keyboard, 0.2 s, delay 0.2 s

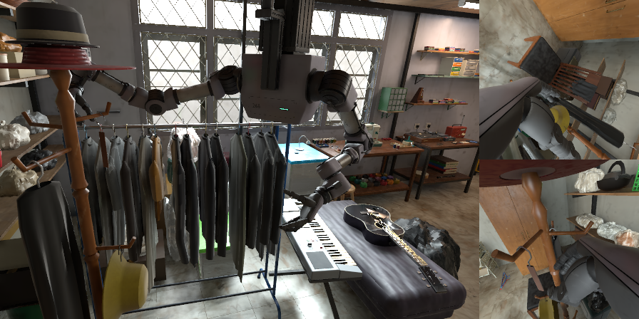R -544 211 993, 65 73 -22, -32 0 -95, 31, tips 15 24 124, 23 70 126, 5 70 125, -11 40 66, -27 38 60. L 169 458 826, -98 -15 -13, 7 -86 50, 96, tips 15 12 123, 26 -105 124, 5 -106 125, -16 -106 122, -40 -102 103. Base. Camera 1702, 1 33 94, 100 -3 0

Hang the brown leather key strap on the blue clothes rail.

R> x1 B 6 -1 0.2
